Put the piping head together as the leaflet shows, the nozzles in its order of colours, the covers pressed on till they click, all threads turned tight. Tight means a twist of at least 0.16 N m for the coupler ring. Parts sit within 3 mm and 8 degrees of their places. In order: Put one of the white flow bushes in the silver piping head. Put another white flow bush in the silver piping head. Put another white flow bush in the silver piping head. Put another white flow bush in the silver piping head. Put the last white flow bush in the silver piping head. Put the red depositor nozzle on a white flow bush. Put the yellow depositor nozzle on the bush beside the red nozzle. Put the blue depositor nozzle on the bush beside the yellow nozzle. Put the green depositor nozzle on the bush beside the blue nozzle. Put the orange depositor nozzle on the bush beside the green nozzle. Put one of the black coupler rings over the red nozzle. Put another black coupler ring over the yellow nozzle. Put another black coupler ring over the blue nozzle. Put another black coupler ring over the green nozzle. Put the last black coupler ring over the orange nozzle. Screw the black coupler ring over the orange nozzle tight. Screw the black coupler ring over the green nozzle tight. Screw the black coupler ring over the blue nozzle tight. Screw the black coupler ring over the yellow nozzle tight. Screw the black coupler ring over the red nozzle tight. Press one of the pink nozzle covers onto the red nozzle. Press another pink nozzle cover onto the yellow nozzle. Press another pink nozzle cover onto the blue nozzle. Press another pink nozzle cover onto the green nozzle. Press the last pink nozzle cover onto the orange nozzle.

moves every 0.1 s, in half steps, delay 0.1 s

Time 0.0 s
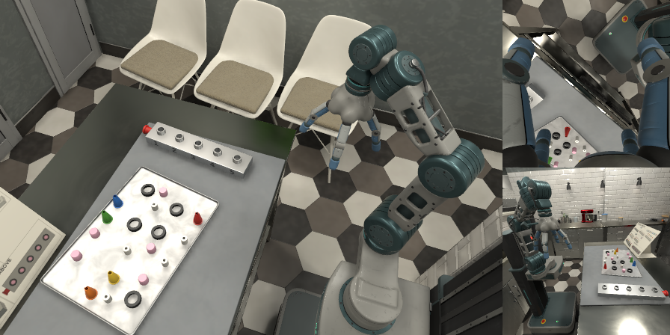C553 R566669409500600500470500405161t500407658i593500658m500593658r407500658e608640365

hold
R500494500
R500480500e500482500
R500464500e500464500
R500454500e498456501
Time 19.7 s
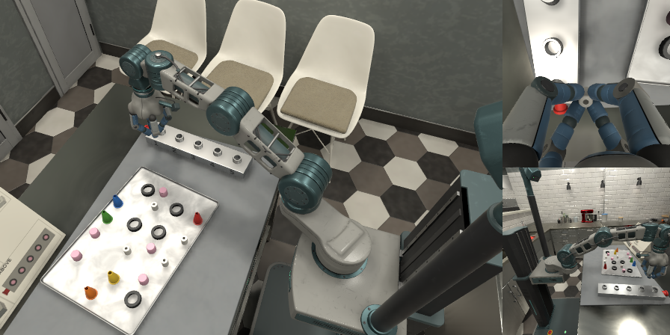C553 R433718455500600500409500459014t500483657i516500658m500515657r484500658e496661420

R505524557507504508500e507514521
R503534529e505508513
R500522507500502500500e501502502
Rt500507497i486499493r514499493e498498497
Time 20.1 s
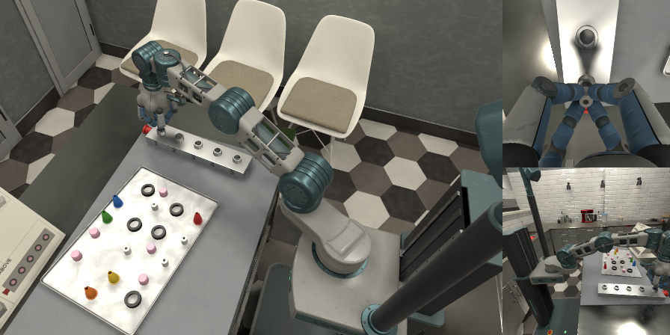C553 R435724469496600503407497462014t500483657i516500658m500515657r484500658e496666426

R499500498
hold
hold
hold
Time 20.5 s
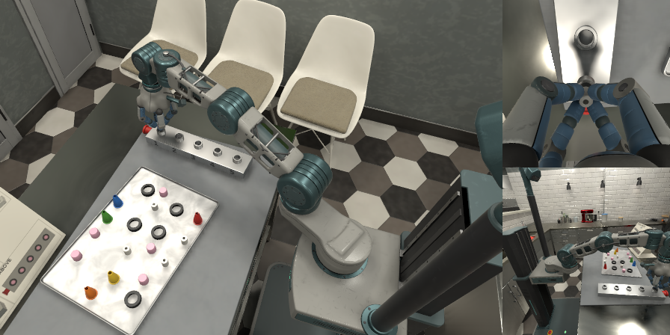C553 R435724469496600503407497463014t500483657i516500658m500515657r484500658e496666425

R500500500
R503502501
R503504501
R502506499499500498500
R500508500
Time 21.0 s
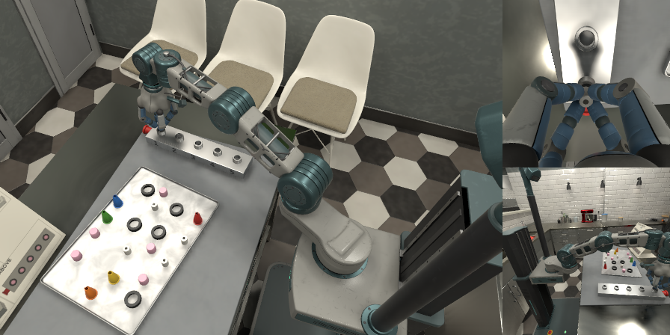C553 R435724469496600503407497463014t500483657i516500658m500515657r484500658e496665425

R500510500
R500510500
R500508500499500498500
R500512500
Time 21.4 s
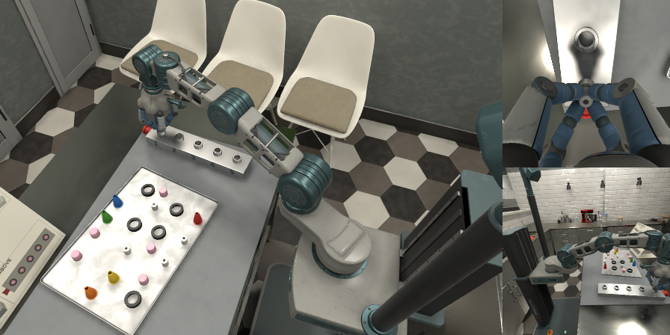C553 R435726469497600503407498463014t500483657i516500658m500515657r484500658e496666425

R500510500
R502508499
R500508500
R500510500
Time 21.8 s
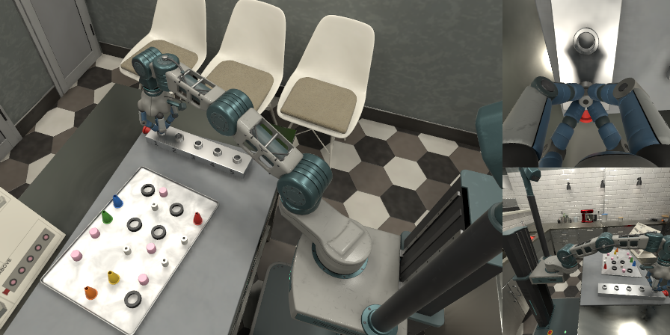C553 R435728469497600502407498463014t500483657i516500658m500515657r484500658e495667426

hold
hold
R501502502t500505498i489499495m500490495r511499495
R501500502t500502499i496500498m500497498r504500498
R500498500t500499500i501500500m500501500r499500500
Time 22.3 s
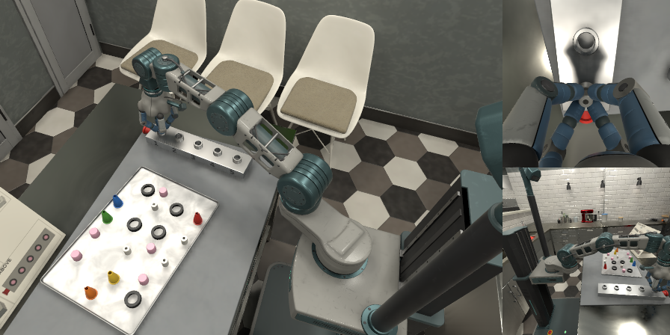C553 R435729469497600502407498463014t500483657i516500658m500516657r484500658e496667426

R500496500t500497500i503500500m500503500r497500500
R500492500t500495500i505500500m500505500r495500500
R501486497t500491500i510500499m500510499r490500499
R498476480499500498500t500495500i507500500m500508500r493500500
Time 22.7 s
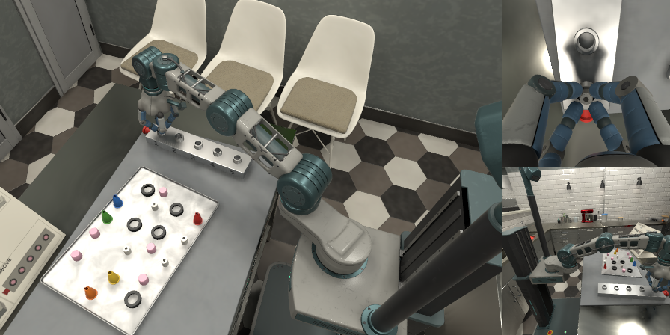C553 R435727469497600502407498463022t500478657i520500658m500520658r480500658e495667426

R494468457498500497500m500505500
R491472420498500497500i501500500r499500500
R490482390498500497500e520436451
R493490375
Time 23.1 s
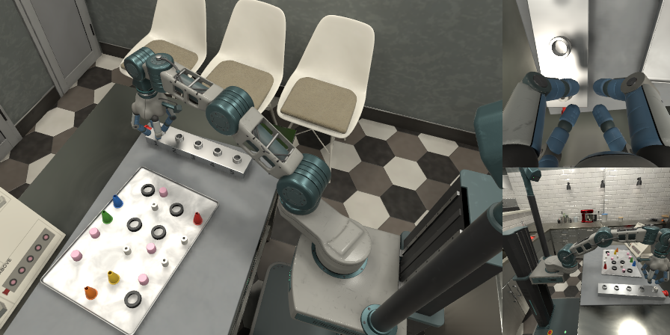C553 R434722457499600501407500463033t500474657i526500658m500526657r474500658e496661420

R491496372
R487498369
R487498369
R490500370
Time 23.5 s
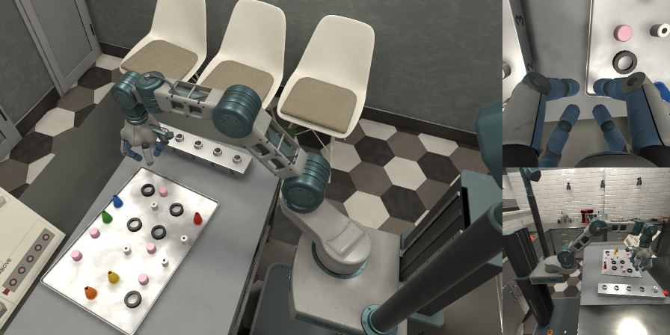C553 R432721428500600501407500463033t500474657i526500657m500526657r474500658e500649407

R490500370
R487498369
R488498371
R488500371
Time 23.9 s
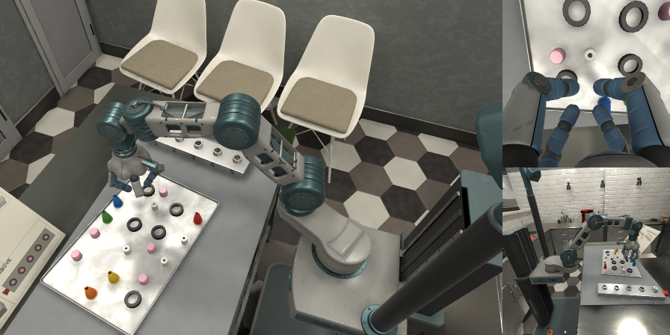C553 R429721400500600501407500463033t500474657i526500657m500526657r474500658e500643394

R488502371
R488504375e486506448
R491508383
R493514416
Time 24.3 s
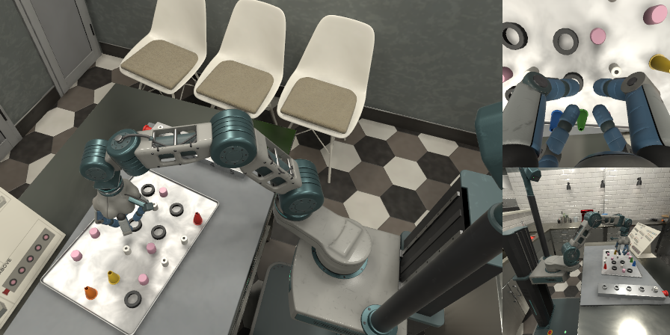C553 R427722372500600501407500463033t500474657i526500657m500526657r474500658e498643381

R494518446
R498514476
hold
hold
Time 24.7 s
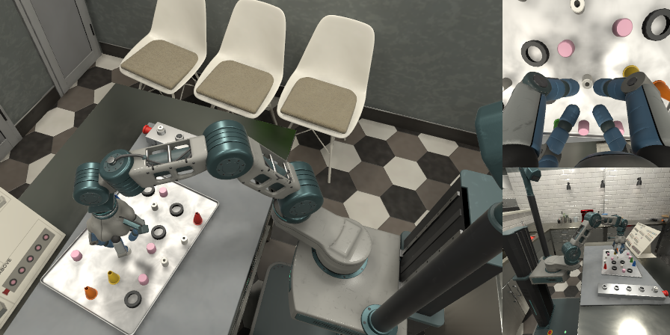C553 R426725362500600501407500463033t500474657i526500658m500526657r474500658e495644375

hold
hold
R501522497
R501544497
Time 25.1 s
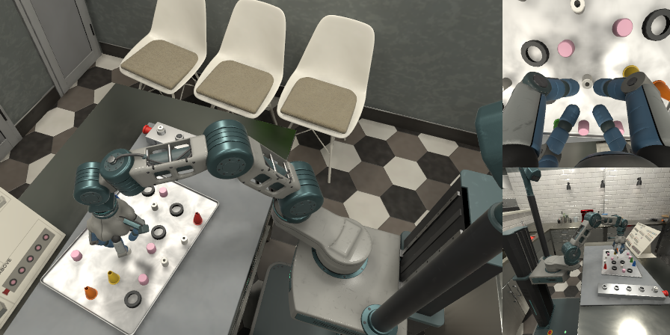C553 R426725362500600501407500463033t500474657i526500658m500526657r474500658e495644375

R501552497
R500546500t500504500i495500500m500495500r505500500
R500530500498500501500
R500514500t500504500i495500500m500495500r505500500
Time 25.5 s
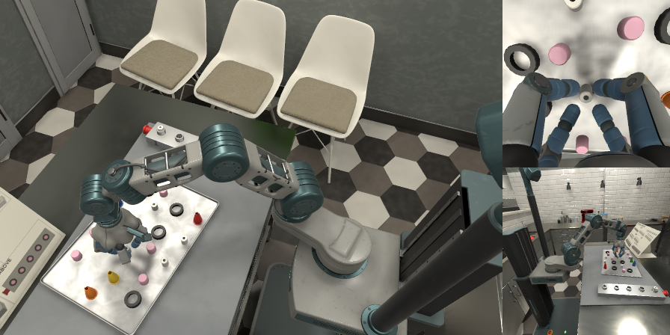C553 R426735362500600501407500463031t500475657i525500658m500525657r475500658e493647375

Rt500504500i495500500m500495500r506500500
R500502500t500504500i495500500m500495500r505500500
Rt500504500i495500500m500495500r506500500
Rt500505500i495500500m500495500r506500500
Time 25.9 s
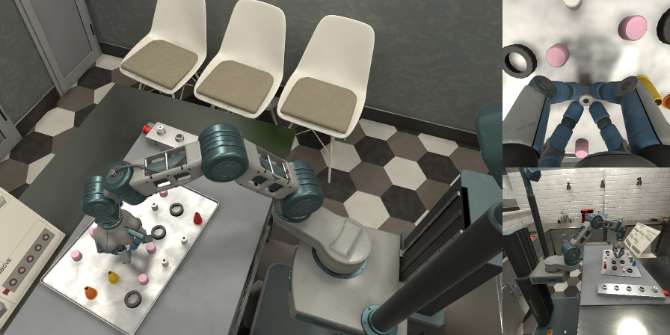C553 R426737362500600500407500463019t500481657i519500658m500519658r482500658e493647375

Rt500501500i499500499m500499499r502500499
Rt500503498i494500496m500494497r506500496
R500496500t500506496i489500494m500489494r511500494
R501470502t500508495i486500493m500487493r514500492
R501444506r513500493
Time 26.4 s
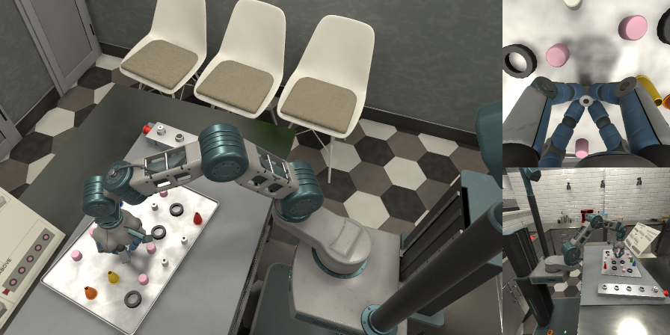C553 R426736362500600500407500463015t500483657i517500657m500516657r484500658e493647375

R508430526t500507497
R514428552
R522442587
R530462612
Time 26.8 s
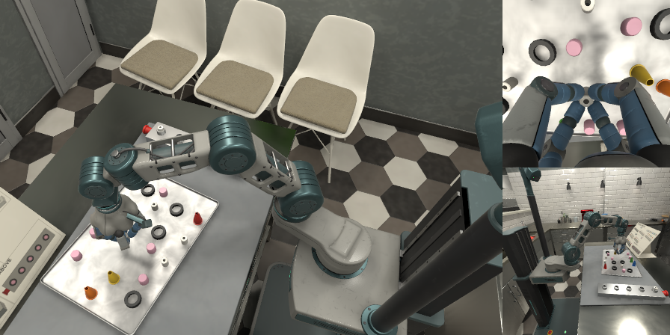C553 R428723367499600500407499463014t500483657i517500657m500516657r484500657e498642378

R531482623
R532494624
R531498625
R533498626
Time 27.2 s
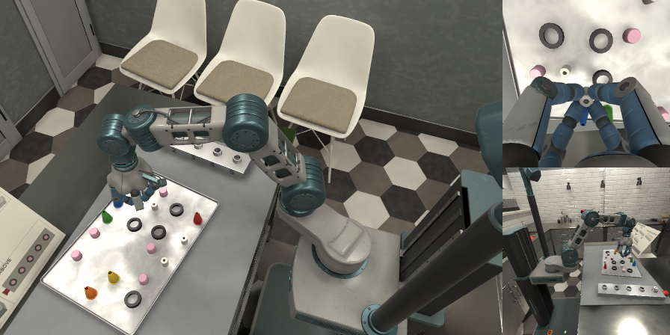C553 R434717393499600500407499463014t500483657i517500657m500516657r484500657e505639391

R533500626e522508559
R532500624
R531500625
R532500624
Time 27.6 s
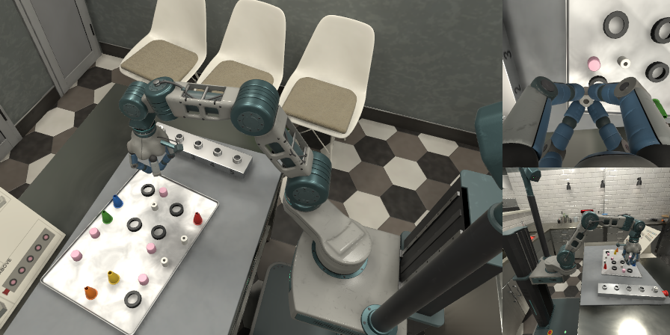C553 R441717420500600499407500463014t500483657i517500657m500516657r484500657e510640403

R532502624
R532504624
R528508613
R524512594
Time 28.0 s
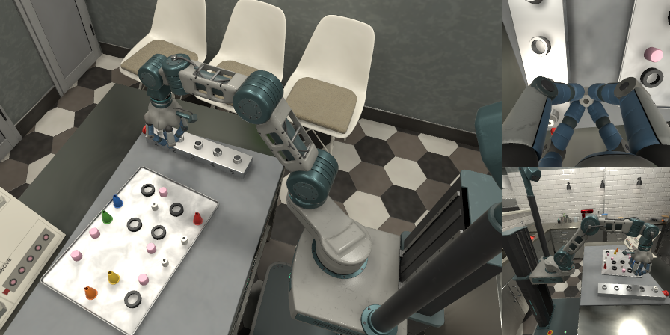C553 R448718448500600499407500463014t500483657i517500657m500516657r484500657e512644416

R516522560
R507532528
R500522507
R498508501
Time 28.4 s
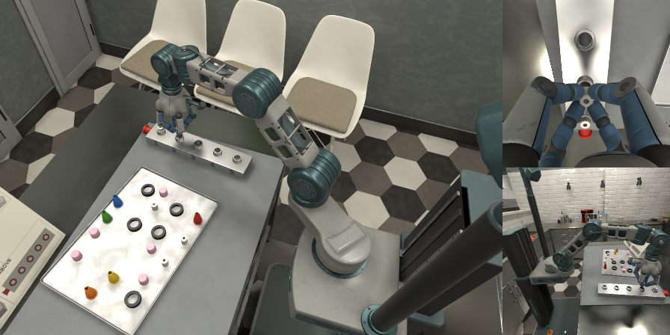C553 R452722462500600499407500463014t500483657i517500657m500516657r484500657e512648423

hold
hold
hold
R501504497
R502508499
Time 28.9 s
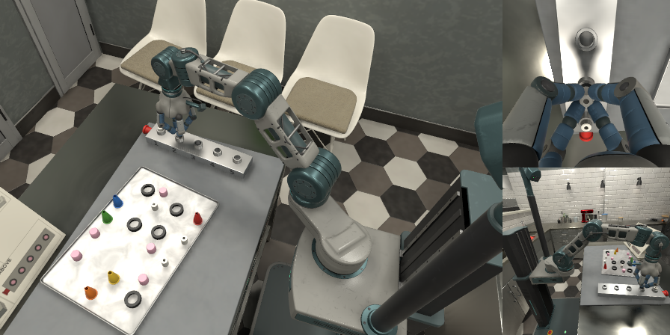C553 R452723462500600500407500463014t500483657i517500657m500516657r484500657e511648423

R500510500
R500510500
R500510500
R500510500
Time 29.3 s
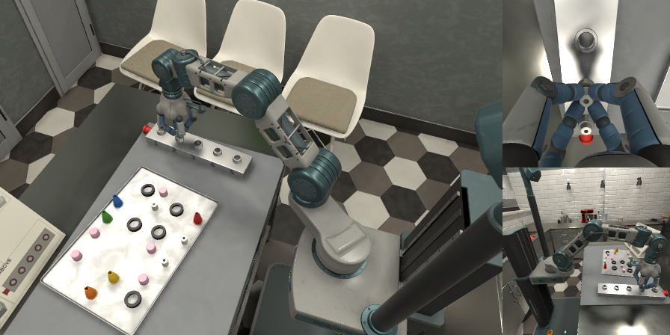C553 R452725462500600500407500463014t500483657i517500657m500516657r484500657e511649423

R500512500
R500512500
R500510500
R500508500
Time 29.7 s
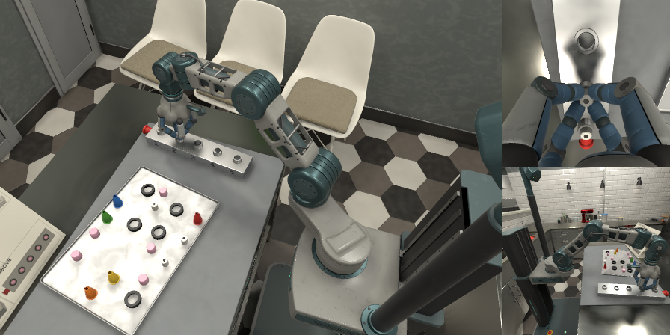C553 R452728462500600500407500463014t500483657i517500657m500516657r484500657e511649423

R500506500
hold
hold
R500500500t500504498i493500497m500494497r506500497
Rt500501500i499500500m500501500r500500501
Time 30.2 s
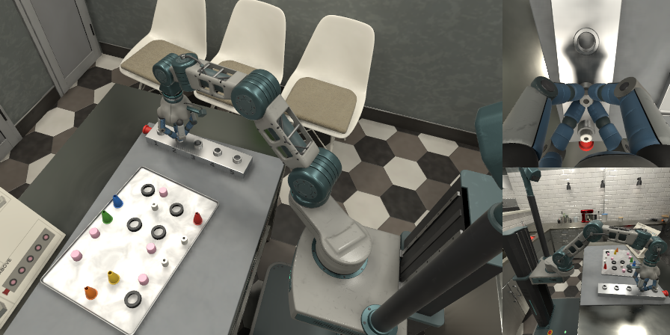C553 R452729462500600500407500463014t500483657i517500657m500516657r484500657e511649424

R500498500t500498500i502500500m500502500r498500500
R500496500t500496500i504500500m500504500r496500500
R500492500t500492500i508500500m500508500r492500500
R500486496t500493500i508500500r492500500
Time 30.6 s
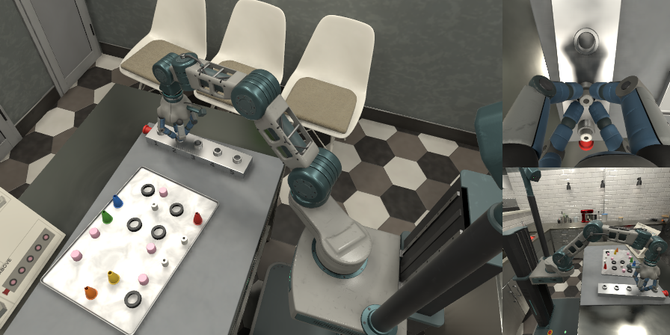C553 R452728462500600500407500463020t500480657i520500657m500519657r481500657e511649423

R496474481i505500500
R493466460
R486470423r499500500e509474463
R478482390e506472450
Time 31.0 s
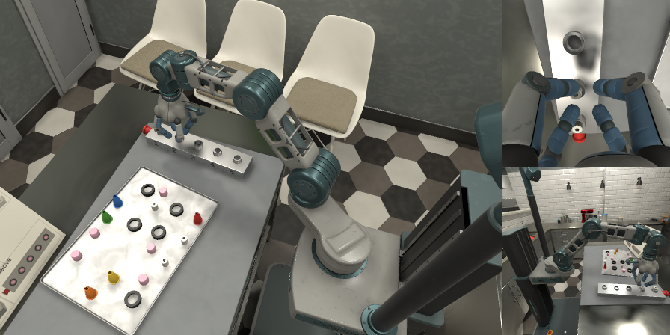C553 R451723456500600500407500463033t500474657i526500657m500526657r474500658e512646421

R477490375e502474443
R475496372t500500501
R475500369
R475500372
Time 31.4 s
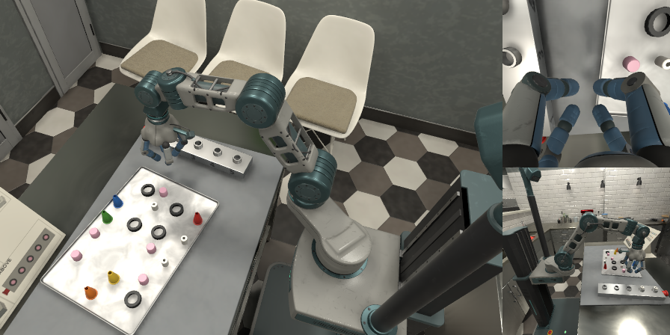C553 R445721429500600500407500463033t500474657i526500657m500526657r474500658e513641409

R476502373
R478506381
R484514412
R490520446
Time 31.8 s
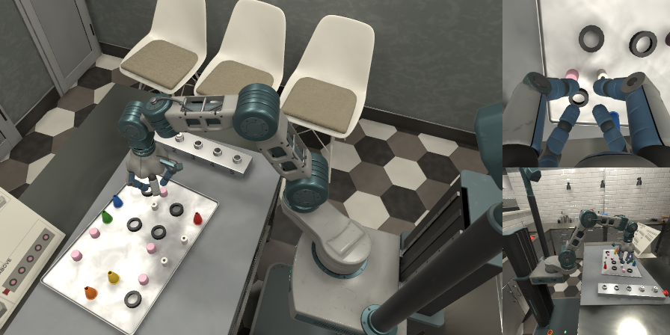C553 R441722402500600500407500463033t500474658i526500657m500526657r474500658e511638396

R495514475
hold
hold
hold
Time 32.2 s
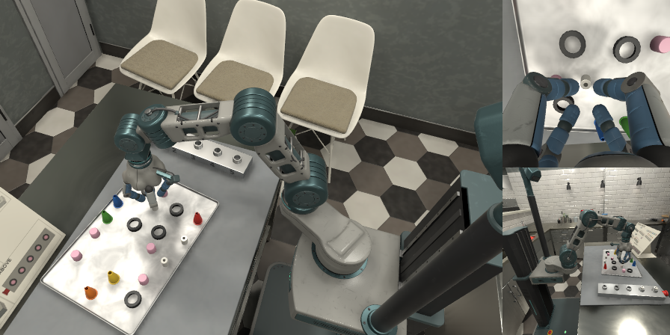C553 R440724397500600500407500463033t500474658i526500657m500526657r474500658e509638393

hold
hold
R500524500
R500548500
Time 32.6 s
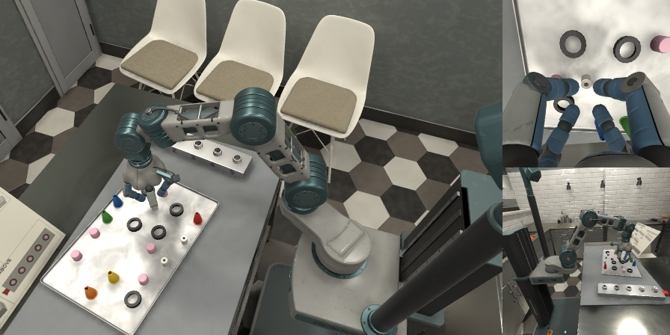C553 R440725398500600500407500463033t500474658i526500657m500526657r474500658e509638393

R498554501
R501548502t500506500i495500500m500495500r505500500
R501530502
R500514500t500506500i495500500r505500500
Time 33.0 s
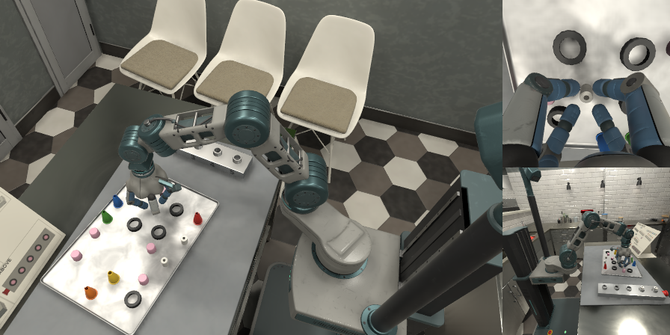C553 R440736398500600500407500463028t500477658i524500658m500524657r476500658e506641394

R500504500t500506500i495500500m500495500r505500500
Rt500506500i495500500m500495500r505500500
R500500500t500506499i495500500m500495500r505500500
Rt500501499i495500500m500499500r505500500
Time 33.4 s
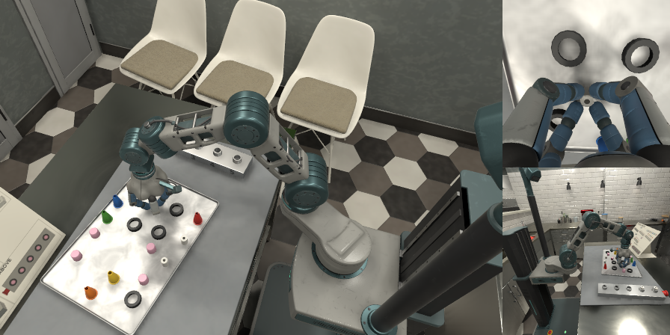C553 R440737398500600500407500463016t500484658i518500658m500519658r482500658e505641394

Rt500502499i499500499m500498499r501500499
Rt500505498i494500497m500493497r506500497
R500496500t500509496i489500494m500488494r510500494
R501470502t500510495i486500493m500485493r513500493
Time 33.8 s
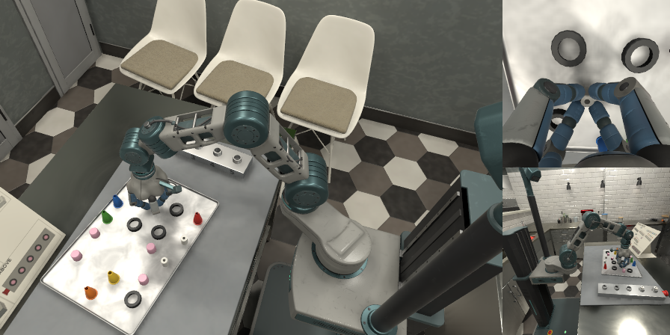C553 R440737398500600500407500463015t500485658i517500658m500518658r483500658e505641394

R503442505
R515426526
R526428554
R543444586e546486540
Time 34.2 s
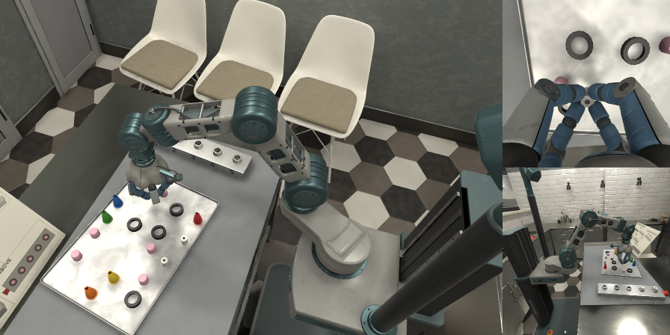C553 R442724401499600500407499463013t500485657i517500657m500518657r484500657e510638394

R556466609e549490550
R560484617e545494550
R559494618
R561500617
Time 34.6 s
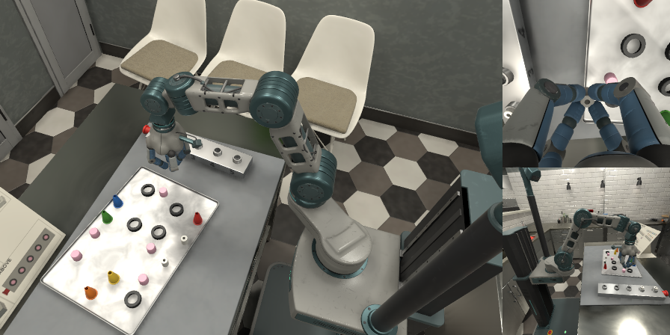C553 R452717422499600500407499463013t500485657i517500657m500518657r484500657e520635404

R561502617
R556506609
R547512593
R529524559
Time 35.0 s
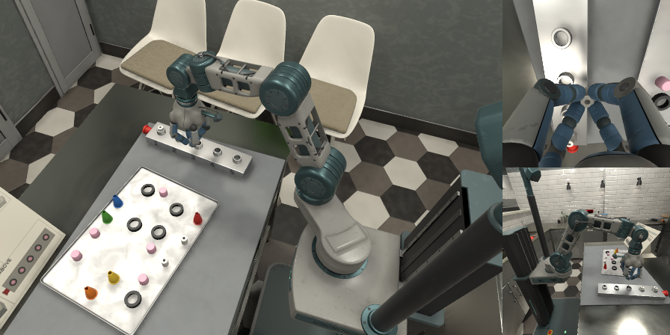C553 R466718449500600499407499463013t500485657i517500657m500518657r484500657e527636414

R514532529
R505524509
hold
hold
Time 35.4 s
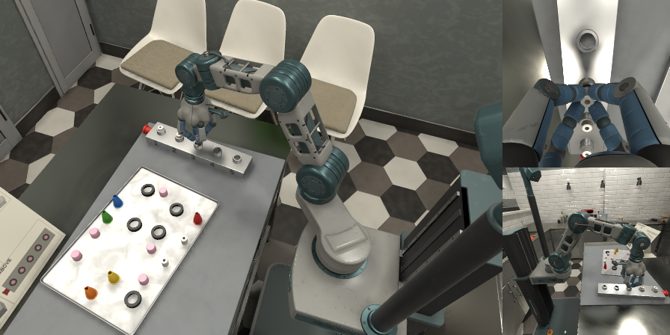C553 R469723455500600500407500463013t500485657i517500657m500518657r484500657e528638419

hold
hold
R500504500
R500508500
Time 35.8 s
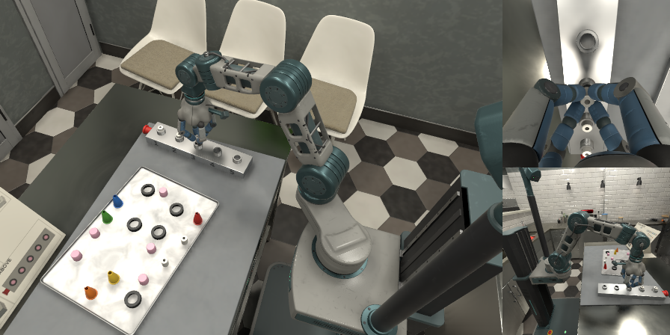C553 R469723455500600500407500463013t500485657i516500657m500518657r484500657e528638419

R500510500
R500510500
R500510500
R500512500
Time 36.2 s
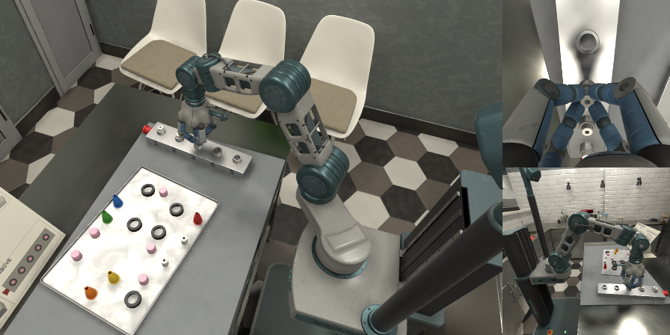C553 R469726455500600500407500463013t500485657i516500657m500518657r484500657e527638419

R500512500
R500510500
R500510500
R500510500
